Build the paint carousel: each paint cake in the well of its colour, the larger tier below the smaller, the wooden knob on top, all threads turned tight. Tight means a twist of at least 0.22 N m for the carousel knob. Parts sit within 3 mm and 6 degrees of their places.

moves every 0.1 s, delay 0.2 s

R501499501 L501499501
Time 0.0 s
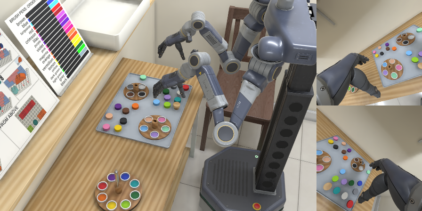C544 R526774614500600500402500520096t515488623i521606624m504606625r487607622l472604602e600782611 L521768538500600500598500480096t515512623i521394624m504394625r487393622l472396602e570757469

hold
Li501500500r500511501l500502501
Li502500500m501500500r500542494l502524507
Li502500500m502500500r502563467l506554496
R502500500 Lr503550448l507560468
Ll505537455
Ll501510466
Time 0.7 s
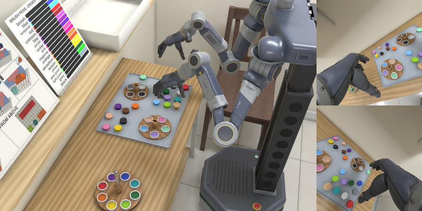C544 R526774614500600500402500520096t515488623i521606624m504606625r487607622l472604602e600782611 L521768538500600500598500480096t515512623i523395624m505394625r488439612l474425609e570756469

Ll500500486
Lr500499495l500499494
R501502501 L501502500
R501508501e499508500 L502508500r500500498e500509500
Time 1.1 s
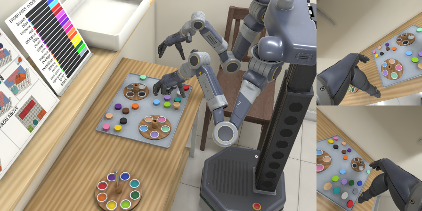C544 R526774614500600500402500520096t515488623i521606624m504606625r487607622l472604602e600782611 L521768538500600500598500480096t515512623i523394624m506394625r490461570l478462563e570756469

R501516501e498517500 L502516501r500500499e499517500
R501522500e500522500 L501522501e500522500
R500525500e504523501 L500526501e503524500
R501524501e503522501 L501524500e503523501
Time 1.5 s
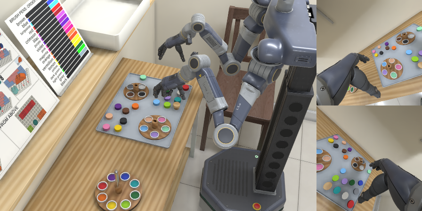C544 R527778614500600500402500520096t515488623i521606624m504606625r487607622l472604602e601786612 L521772538500600500598500480096t515512623i523394624m506394625r490460567l479461560e570761469

R502520501e500520500 L502520500e500521500
R502518501e499520500 L502518501e499519500
R501518500e499519500 L501518501e499519500
R501515500e496518499 L501514501e497517500
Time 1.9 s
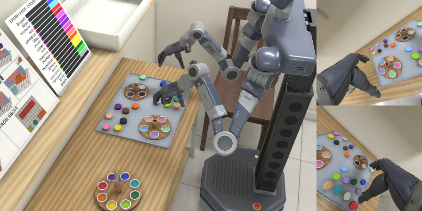C544 R526788614500600500402500520096t515488623i521606624m504606625r487607622l472604602e602796612 L521783538500600500598500480096t515512623i523394624m506394625r490460566l479461560e571771469

R501508501e494512498 L501507500e495511500
hold
hold
hold
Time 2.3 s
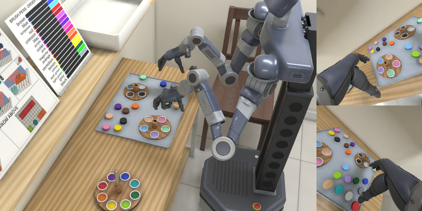C544 R526795614500600500402500520096t515488623i521606624m504606625r487607622l472604602e600803611 L521789538500600500598500480096t515512623i523394624m506394625r490460566l479461560e570778469

hold
L501500501
B504500493
R501500500 B512500478
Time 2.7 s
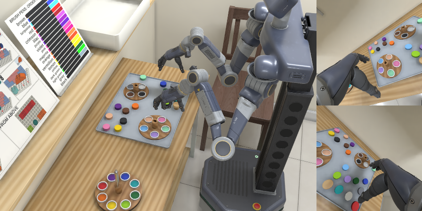C544 R526795614500600500402500520096t515488623i521606624m504606625r487607622l472604602e600803611 L521789538500600500598500480096t515512623i523394624m506394625r490460566l479461560e570778469

B520500463
B523500457
B520500465
B510500482
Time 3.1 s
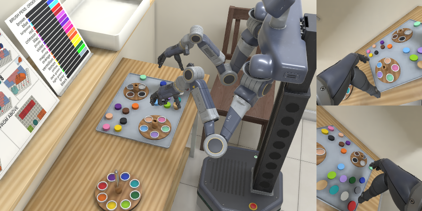C544 R526794621500600501403500526096t515488623i521606624m504606625r487607622l472604602e599803615 L516788546500600500597500474096t515512623i523394624m506394625r490460566l479461560e560778475

hold
hold
hold
hold
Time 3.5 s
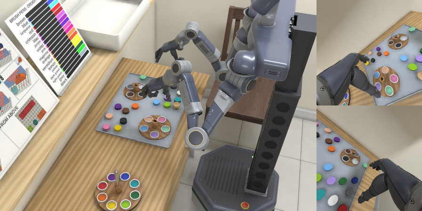C544 R524795630500600500405500532096t515488623i521606624m504606625r487607622l472604602e597804618 L509789556500600500595500468096t515512623i523394624m506394625r490460566l479461560e549778481

hold
hold
hold
hold
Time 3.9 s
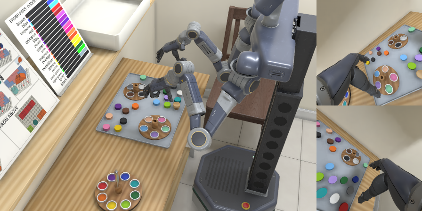C544 R524795630500600500405500532096t515488623i521606624m504606625r487607622l472604602e597803618 L509789556500600500595500468096t515512623i523394624m506394625r490460566l479461560e549778481

hold
R505501507 L501499508t500498501i500504501m500502500
R511504515 L502499517500499500500t500490501i500514501m500511500
R519507526 L504505530500497500500t500489501i500514501m500512500
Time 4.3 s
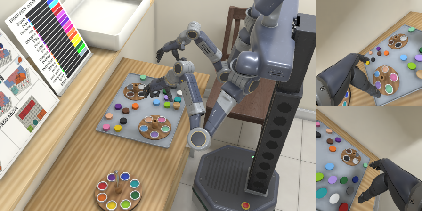C544 R524795630500600500405500532096t515488623i521606624m504606625r487607622l472604602e597803618 L509789556500600500595500468096t515512623i523394624m506394625r490460566l479461560e549778481

R527510535 L505513542500494500500t500487501i501511500m500512500
R530512541 L506518548499493501500t500488500i501511500m500512500e475501541
R531512542 L506520548500493501500t500488500i500510500m500512500e479500542
R531511541 L505521547500493500500t500490500i500504500m500506500
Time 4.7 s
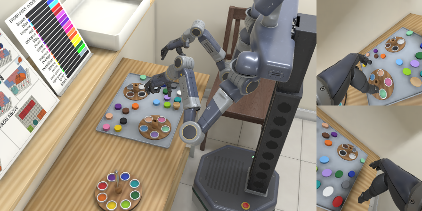C544 R532798640500600500405500532096t515488623i521606624m504606625r487607622l472604602e604806621 L510792568501600500596500472077t515500624i523410626m506406625r490460566l479461560e541778492

R531511540 L505521547500493500500t500496500i500503500m500505500
R531512540 L505521547500493501500t500501500i500501500m500501500
R531512541 L506521547501493501500t500496500i500504500m500504500r500499499l500500499e495500545
R530511540 L506521547501493500500t500498500i500501500m500502500r500499500
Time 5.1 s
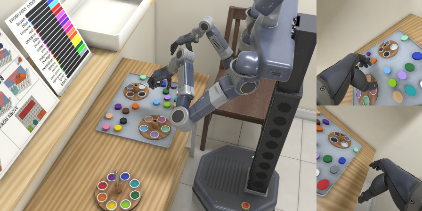C544 R546803659500600500405500532096t515488623i521606624m504606625r487607622l472604602e613809624 L513801589500600499599500483055t515488625i524418626m506417625r490460566l479461560e534779512

R528510537 L505521546501493500500t500495500i500503500m500503500
R521508527500500500500 L505522546500493500500t500501500i500499500m501500500
R513505517 L504522546500493501500t500501500l501500501e507495546
R507502508 L505524543501494501500m500499500r500501500e509493543
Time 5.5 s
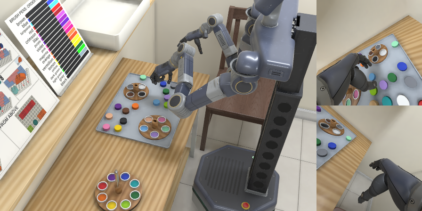C544 R559808676500600500405500532096t515488623i521606624m504606625r487607622l472604602e616809625 L515811610500600500600500494050t515486625i524421626m506420625r490459566l478461559e533779533

L504524538501494500500
L503520526501496500500
L502516513501498500500
L501510504
